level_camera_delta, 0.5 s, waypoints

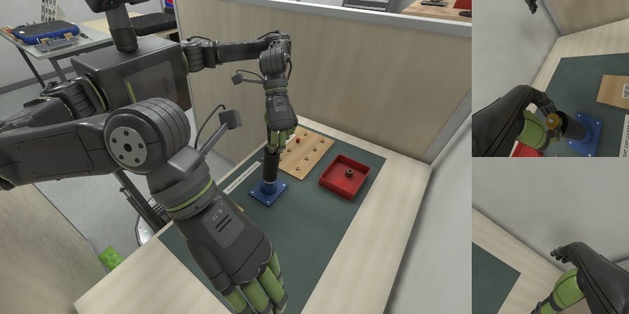R -1 335 131, 0 100 0, 77 0 -64, 96, tips 15 -12 123, 21 106 124, 4 106 125, -13 107 122, -28 104 102. L 95 432 517, -1 100 0, -18 0 98, 27, tips 16 -26 124, 24 -67 125, 6 -68 125, -10 -42 56, -22 -41 51. Base. Camera 645, -2 68 73, 100 3 0

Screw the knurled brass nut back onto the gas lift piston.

R499500500500500500500 L514500485500459500512t499510500i500489500m500490500r500502508l501502505 B500500500
